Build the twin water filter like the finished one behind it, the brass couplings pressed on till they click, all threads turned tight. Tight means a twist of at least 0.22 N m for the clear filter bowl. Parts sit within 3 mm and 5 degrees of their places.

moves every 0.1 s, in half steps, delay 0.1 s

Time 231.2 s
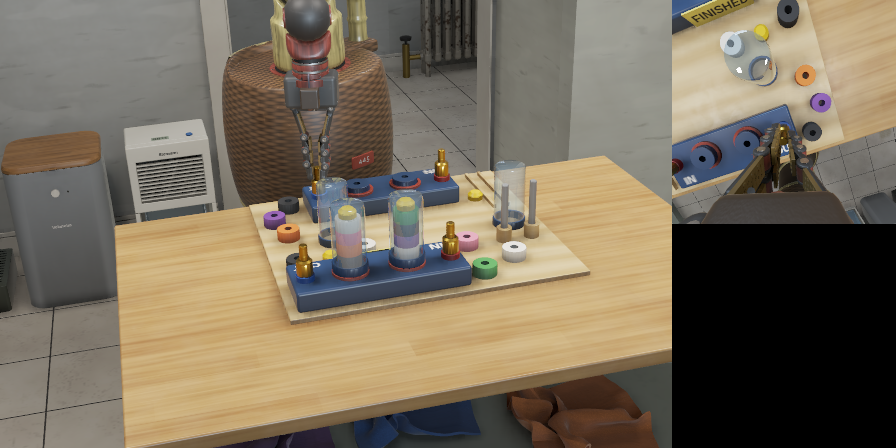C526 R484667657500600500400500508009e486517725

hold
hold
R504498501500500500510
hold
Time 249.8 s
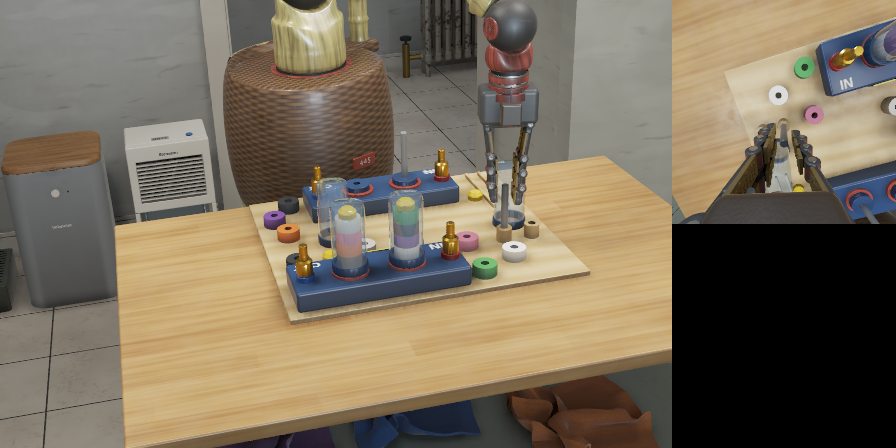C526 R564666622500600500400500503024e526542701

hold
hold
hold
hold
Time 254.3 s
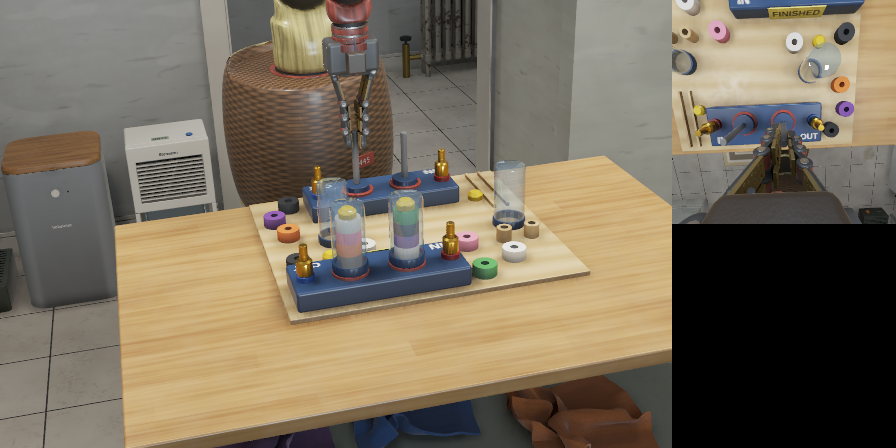C526 R502653661500600500402500482009e492511736

R504508501500540500500
R504508499500536500500
R504506499500522500500
hold
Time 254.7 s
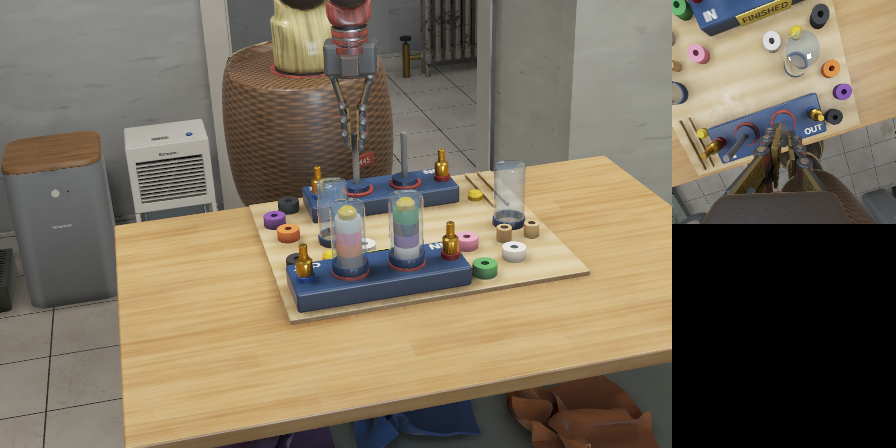C526 R502654661500600500400500509009e492511735

hold
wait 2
R506502499
hold
hold
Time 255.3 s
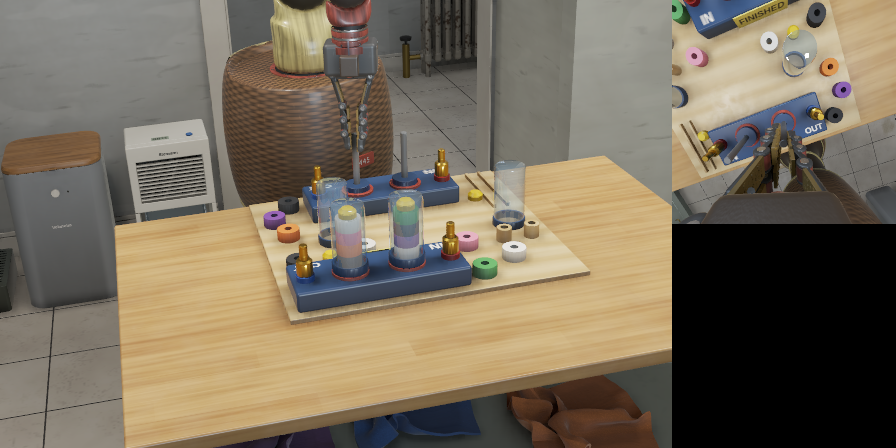C526 R502654661500600500401500510009e492511735

R504514499
R504524499
R504520501
hold
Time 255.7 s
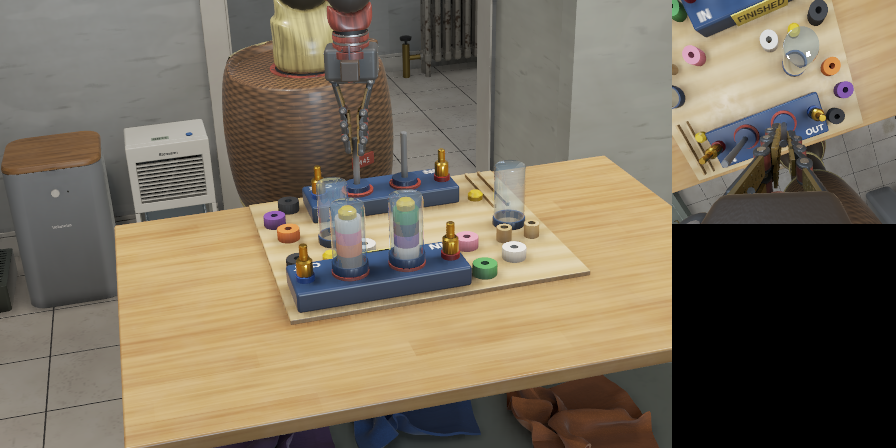C526 R502657661500600500400500510009e493512734

hold
R504506501502502500510
hold
hold
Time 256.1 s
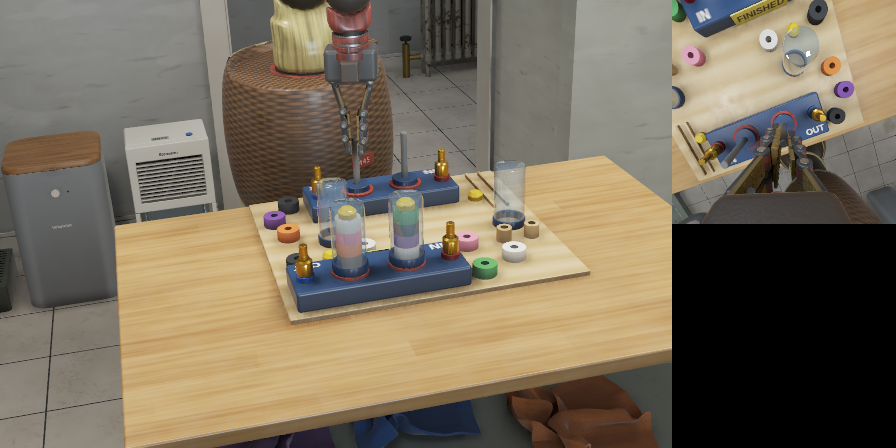C526 R502657661500600500401500511009e493512733

hold
hold
R504502499
hold
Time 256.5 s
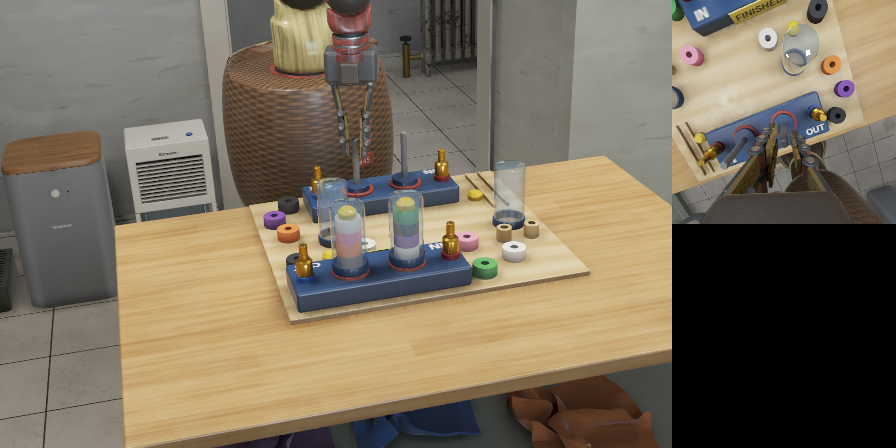C526 R502657661500600500401500511019e493513733

hold
hold
hold
hold
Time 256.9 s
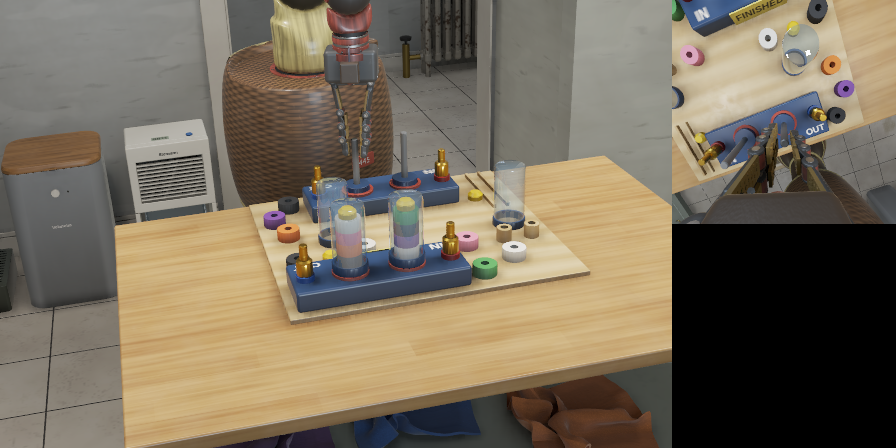C526 R502657661500600500401500511019e493513733

hold
hold
hold
R504464499500500502533
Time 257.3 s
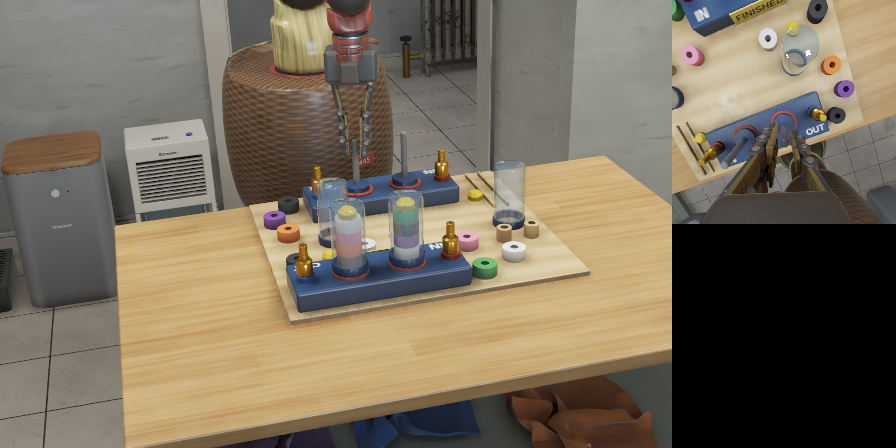C526 R502657661500600500401500511019e493513733

R504426499
R509416496
R514440493
R528472476500498500500
